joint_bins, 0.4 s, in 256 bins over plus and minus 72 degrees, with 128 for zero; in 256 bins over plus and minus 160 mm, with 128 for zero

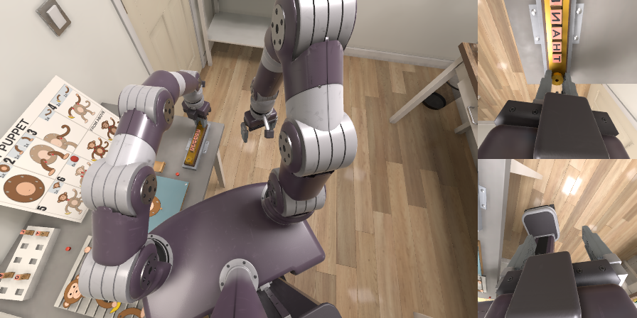R joints 12 11 26 124 0 20 -12, 332 -248 124, 0 0 -100, 0 -100 0, 94. L joints -31 56 18 56 0 51 164, 512 -77 55, -1 1 -100, 73 68 0, 24. Torso joints 765. Base. Camera -2 -26 758, 38 -17 -91, -40 -92 0

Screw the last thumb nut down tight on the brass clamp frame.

128 128 128 128 128 128 128 255 128 128 128 128 129 128 107 0 128 128 128 128
